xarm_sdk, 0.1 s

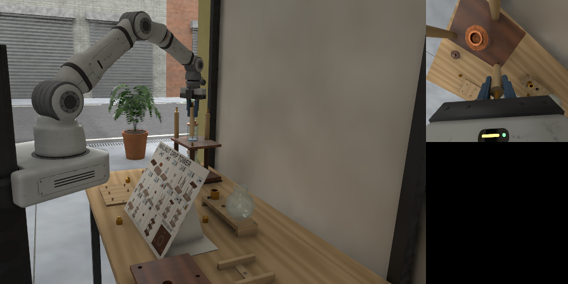R 728 27 1059, -1 0 -100, 23 -97 0, 23. Base. Camera -512 -984 1293, 79 57 -22, 59 -81 3
arm.set_servo_cartesian([728.1, 27.4, 1059.5, -179.8, 0.4, 13.5])
arm.set_gripper_position(179)
base.move(0.0, 0.0, 0.0)

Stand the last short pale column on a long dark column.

arm.set_servo_cartesian([735.1, 25.8, 1051.1, -180.1, 0.0, 13.4])
arm.set_gripper_position(117)
base.move(-0.2, 0.0, 0.0)
